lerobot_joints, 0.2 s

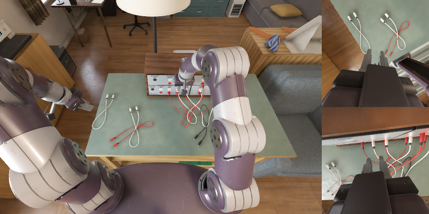R joints -9 36 11 87 -3 28 7, 590 -115 165, 28 2 -96, 7 -100 0, 24. L joints 37 5 27 105 34 43 -103, 418 337 235, 29 -25 -92, -65 -76 0, 24. Torso joints 719. Base. Head 0 55. Camera 41 1 786, 56 0 -83, 0 -100 0
{"right_j1.pos": -8.8, "right_j2.pos": 36.5, "right_j3.pos": 11.0, "right_j4.pos": 87.1, "right_j5.pos": -3.3, "right_j6.pos": 28.2, "right_j7.pos": 7.3, "right_grip.pos": 25, "left_j1.pos": 36.8, "left_j2.pos": 4.9, "left_j3.pos": 26.7, "left_j4.pos": 104.7, "left_j5.pos": 34.0, "left_j6.pos": 43.0, "left_j7.pos": -102.7, "left_grip.pos": 25, "t1.pos": 718.8, "forward.pos": 0.0, "left.pos": 0.0, "turn_left.pos": 0.0, "pan.pos": -0.1, "tilt.pos": 55.0}

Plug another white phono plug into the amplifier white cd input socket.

{"right_j1.pos": -16.3, "right_j2.pos": 37.2, "right_j3.pos": 12.5, "right_j4.pos": 87.4, "right_j5.pos": -7.6, "right_j6.pos": 24.1, "right_j7.pos": 16.3, "right_grip.pos": 25, "left_j1.pos": 36.9, "left_j2.pos": 4.7, "left_j3.pos": 26.9, "left_j4.pos": 104.7, "left_j5.pos": 34.1, "left_j6.pos": 43.0, "left_j7.pos": -102.9, "left_grip.pos": 25, "t1.pos": 718.9, "forward.pos": -0.1, "left.pos": 0.0, "turn_left.pos": 0.0, "pan.pos": 0.0, "tilt.pos": 55.1}
